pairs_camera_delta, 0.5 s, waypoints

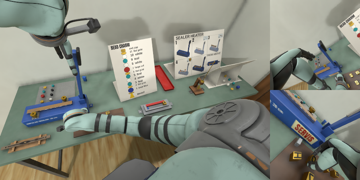R -261 160 680, -2 65 76, -16 -75 64, 8, tips 13 25 104, 13 54 105, 6 37 57. L -194 -80 371, -3 65 76, 59 62 -51, 81, tips 13 10 103, 18 -89 104, 3 -90 105. Base. Camera 661, 3 -65 -76

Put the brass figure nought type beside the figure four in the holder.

R: position x=+1 y=-20 z=-23 rotation rx=+0.0 ry=-0.1 rz=-0.1 grip=-8 thumb thumb_x=+1 thumb_y=+9 thumb_z=-2 index index_x=+1 index_y=-9 index_z=-2 middle middle_x=+0 middle_y=+1 middle_z=-3 | L: position x=+0 y=+0 z=+0 | base forward=+0 left=+0 turn_left=+0.0
